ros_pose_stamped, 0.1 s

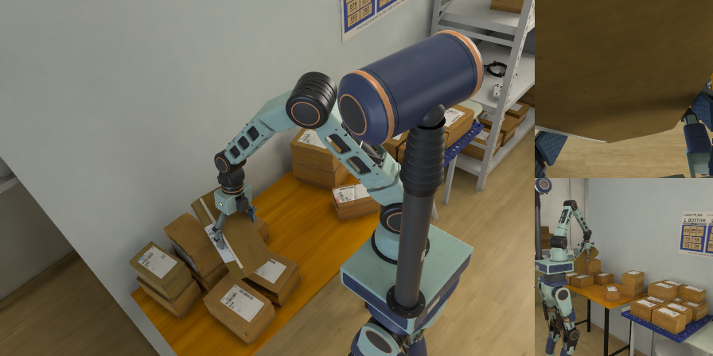R 443 257 1018, -1 21 -98, 5 -98 -21, 115. Base. Camera -341 616 2027, 61 -40 -68, -67 -73 -16
pose: {position: {x: 0.4425, y: 0.2571, z: 1.0182}, orientation: {x: -0.994, y: -0.025, z: 0.004, w: 0.105}}
gripper: {position: 0.1153}
base: {forward: 0.0000, left: 0.0000, turn_left: 0.000}

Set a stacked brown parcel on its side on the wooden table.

pose: {position: {x: 0.4674, y: 0.2102, z: 1.0291}, orientation: {x: -0.989, y: -0.077, z: -0.047, w: 0.114}}
gripper: {position: 0.1093}
base: {forward: 0.0000, left: -0.0001, turn_left: 0.000}
